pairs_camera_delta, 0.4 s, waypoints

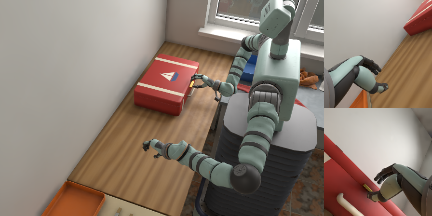R 179 -144 1781, -84 15 52, -42 -78 -47, 32, tips 13 14 104, 18 58 105, 4 59 105. L -45 188 1331, -35 53 78, 72 68 -14, 35, tips 12 -16 104, 18 -63 105, 3 -64 105. Base. Camera 1171, 4 -74 -67

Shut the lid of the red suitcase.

R: position x=+26 y=+0 z=-15 rotation rx=-0.5 ry=+0.6 rz=-2.1 grip=+14 thumb thumb_x=+0 thumb_y=-4 thumb_z=+0 index index_x=+0 index_y=+10 index_z=+0 middle middle_x=+0 middle_y=+9 middle_z=+0 | L: position x=+0 y=+0 z=+0 grip=+12 thumb thumb_x=+1 thumb_y=+6 thumb_z=+0 index index_x=+0 index_y=-6 index_z=+0 middle middle_x=+0 middle_y=-5 middle_z=+0
